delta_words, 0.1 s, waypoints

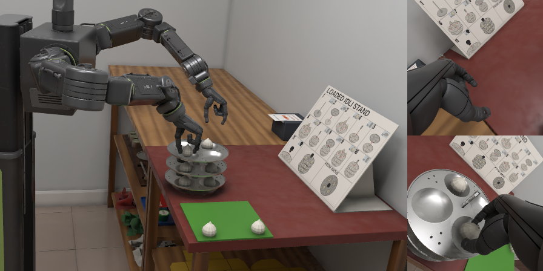R 10 572 1478, 0 100 0, 96 0 26, 17, tips 13 18 105, 13 58 105, 6 37 56, -9 35 49, -18 34 45. L 97 598 1849, -3 97 -24, -100 0 10, 27, tips 13 -12 104, 13 -66 105, 5 -36 63, -8 -34 56, -18 -33 50. Base. Camera 703, 3 33 94, 100 -9 0

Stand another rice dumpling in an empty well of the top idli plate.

R right 2 down 6 near 2 tipaway 0 open 1t500499500i500501500m500500500r500500501l500500500 L right 0 open 1t500501500m500499500r500500499l500500500 B500500500
